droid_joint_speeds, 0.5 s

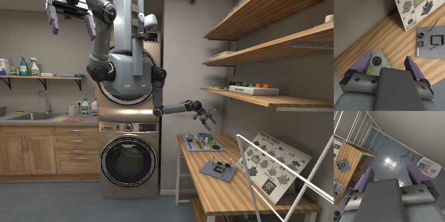R joints 152 -2 114 79 75 40 -165, 508 -500 1645, 43 0 -90, 0 -100 0, 94. L joints -18 10 35 120 -31 -64 9, 404 519 1142, 56 36 -74, 12 -93 -36, 94. Torso joints 779. Base. Camera 1111 -682 1515, -71 68 -19, 69 72 3

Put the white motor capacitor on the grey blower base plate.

[0.00, 0.00, 0.00, 0.00, 0.00, 0.00, 0.00, 0.00, 0.30, -0.51, 0.12, -0.31, 0.75, -0.46, -0.24, 0.00, 0.000, 0.000, 0.000, 0.000]
